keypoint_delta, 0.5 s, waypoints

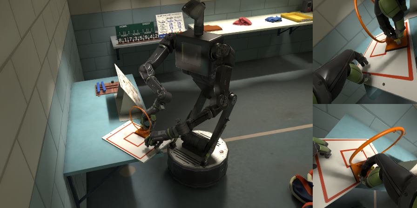R -101 956 1344, -2 99 -10, -100 -2 3, 23, tips 14 28 124, 24 66 125, 6 65 125, -10 40 64, -21 39 58. L -82 985 1198, -41 91 4, 91 41 -9, 29, tips 15 -25 124, 24 -69 125, 6 -70 125, -10 -40 66, -22 -39 59. Base. Camera 1724, -3 51 86, 100 6 0

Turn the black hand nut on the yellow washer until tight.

R499501501481503545520496459t500498500i500502500m500502500r500500501l500500501 L501509502514505499490495502t500513502i500500500m500500500r500500500l500500500
